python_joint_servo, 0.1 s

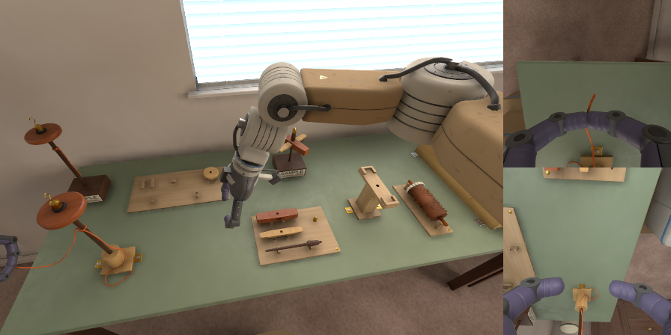R joints 91 11 -93 87 -67 4 -11, 405 -18 198, 2 35 -94, -100 4 0, 43, tips 0 -31 131, 0 29 131. L joints 91 51 -119 67 -63 11 -71, 416 492 99, 0 0 -100, 100 1 0, 0, tips 0 6 130, 0 -5 131. Torso joints 526. Base. Head -12 46. Camera 99 -14 656, 68 -15 -72, -21 -98 0
right.servo_j([1.584, 0.197, -1.619, 1.520, -1.171, 0.067, -0.194])
right.gripper.move(0.043)
right.move_thumb(0.000, -0.031, 0.131)
right.move_index(0.000, 0.029, 0.131)
left.servo_j([1.596, 0.891, -2.077, 1.169, -1.108, 0.192, -1.237])
left.gripper.move(0.000)
left.move_thumb(0.000, 0.006, 0.130)
left.move_index(0.000, -0.005, 0.131)
torso.move(0.526)
base.move(0.000, 0.000, 0.000)
head.move(-0.210, 0.804)

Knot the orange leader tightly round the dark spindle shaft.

right.servo_j([1.584, 0.197, -1.620, 1.519, -1.171, 0.067, -0.194])
right.gripper.move(0.042)
right.move_thumb(0.000, -0.030, 0.130)
left.servo_j([1.499, 0.879, -2.041, 1.235, -1.035, 0.113, -1.128])
left.move_thumb(0.000, -0.007, 0.121)
left.move_index(0.000, 0.016, 0.115)
